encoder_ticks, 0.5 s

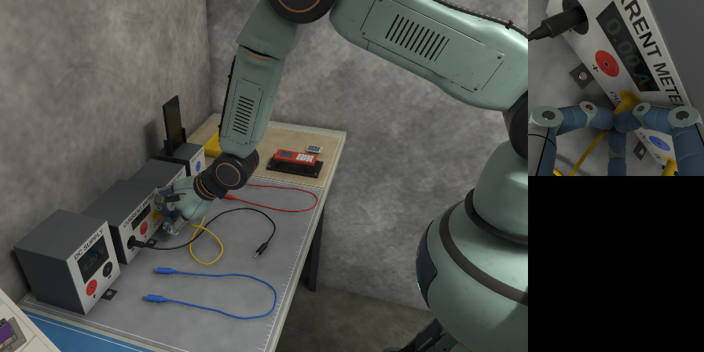R joints 3 57 104 0 -31 61, 636 -33 42, 71 -3 -71, 31 -89 35, 2, tips 0 -9 133, 6 3 129, -8 6 133. Torso joints 315. Base. Camera 210 597 625, 25 -80 -54, -95 -30 0
2081,2699,3233,2044,1695,2740,2,0,-9,133,6,3,129,-8,6,133,315,0,0,2048

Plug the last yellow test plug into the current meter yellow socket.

2079,2688,3255,2047,1680,2739,0,0,-9,131,9,5,130,-7,4,130,316,0,0,2048
